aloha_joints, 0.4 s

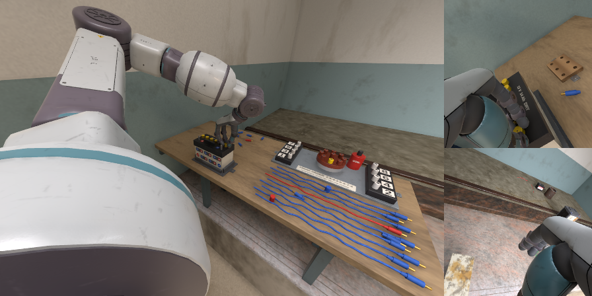R joints 115 39 -44 99 57 -106 42, 804 -216 359, 0 0 -100, 100 -1 0, 119, tips 21 -14 152, 30 130 154, 6 130 155. L joints 46 117 -27 122 82 -98 143, 426 667 148, -2 4 -100, 51 -86 -5, 7, tips 21 -42 154, 34 -68 154, 8 -71 154. Torso joints 343. Base. Head 70 31. Camera 192 83 496, 29 80 -52, 94 -34 0
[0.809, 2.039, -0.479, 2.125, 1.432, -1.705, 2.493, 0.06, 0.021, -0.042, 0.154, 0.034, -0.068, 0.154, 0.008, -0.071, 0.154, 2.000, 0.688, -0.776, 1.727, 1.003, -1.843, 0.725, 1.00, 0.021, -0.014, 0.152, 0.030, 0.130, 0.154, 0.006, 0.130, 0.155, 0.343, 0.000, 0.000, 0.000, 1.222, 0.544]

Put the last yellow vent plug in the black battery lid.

[0.812, 2.036, -0.488, 2.124, 1.428, -1.695, 2.492, 0.09, 0.021, -0.041, 0.153, 0.034, -0.070, 0.154, 0.008, -0.074, 0.154, 2.001, 0.686, -0.778, 1.726, 1.002, -1.843, 0.724, 1.00, 0.021, -0.014, 0.152, 0.030, 0.130, 0.154, 0.006, 0.130, 0.155, 0.343, 0.000, 0.000, 0.000, 1.221, 0.544]
